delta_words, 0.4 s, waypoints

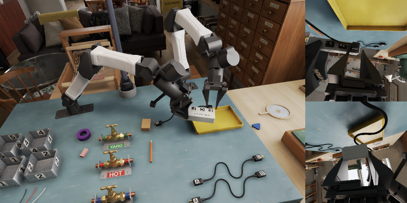R 95 541 575, 70 70 -10, 18 -4 98, 56. L 204 534 595, -15 72 -68, 98 2 -20, 33. Camera 1432, -5 63 77, 100 8 0

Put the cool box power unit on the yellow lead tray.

R down 1 away 3 tipaway 0 close 10 L right 5 up 12 away 5 tipnear 1
